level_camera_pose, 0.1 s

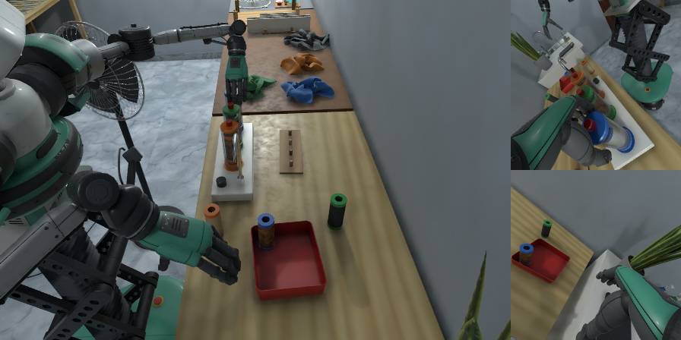R -118 503 335, 0 100 0, 100 0 0, 96, tips 15 -12 123, 21 106 124, 4 106 125, -13 107 122, -28 104 102. L -105 625 1101, -2 100 1, 5 -1 100, 69, tips 15 -5 125, 21 -89 126, 4 -89 126, -13 -89 121, -27 -89 109. Base. Camera 806, -3 66 75, 100 4 0
R470626334500600500600500500096t500500500i500500500m500500500r500500500l500500500 L474656525498600501505499600069t500500500i500500500m500500500r500500500l500500500 B500500500

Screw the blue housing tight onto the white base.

L473656525499600500457499590069m500501500l499499500
